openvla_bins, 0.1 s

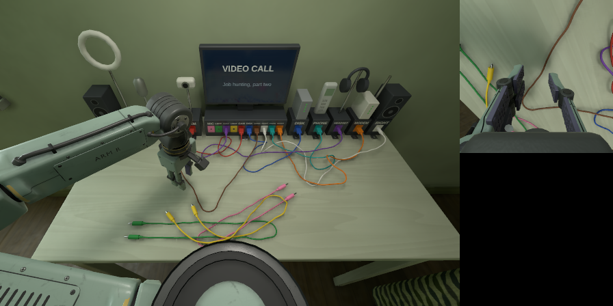R -138 71 585, -8 60 80, 48 -68 55, 38. Base. Head 0 50. Camera 573, 0 -65 -76

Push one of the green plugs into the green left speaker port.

111 138 120 128 116 114 81 128 128 128 128 128
